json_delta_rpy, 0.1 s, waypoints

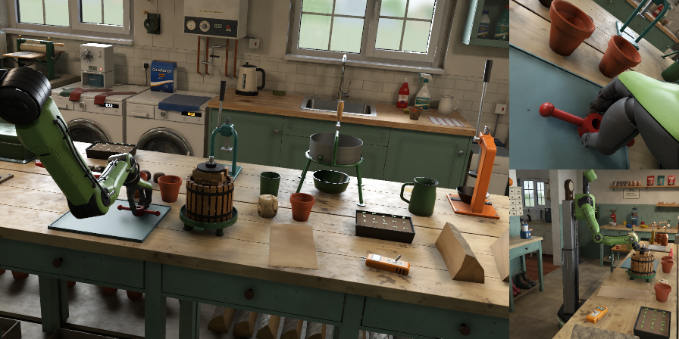R 593 -329 33, 0 0 -100, 89 -46 0, 23, tips 16 28 124, 23 65 125, 5 66 125, -10 40 61. Base. Camera -1048 -606 766, 94 -7 -33, -5 -100 7

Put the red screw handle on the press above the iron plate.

{"arm": {"position": {"x": 0.2, "y": -2.5, "z": 38.1}, "rotation": {"roll": -0.6, "pitch": 0.0, "yaw": -0.1}, "grip": 0.10, "thumb": {"thumb_x": 2.5, "thumb_y": 32.0, "thumb_z": -12.5}, "index": {"index_x": -2.3, "index_y": -16.6, "index_z": -6.0}, "middle": {"middle_x": 0.8, "middle_y": -17.4, "middle_z": -6.9}, "ring": {"ring_x": 0.0, "ring_y": 0.5, "ring_z": -2.3}}}
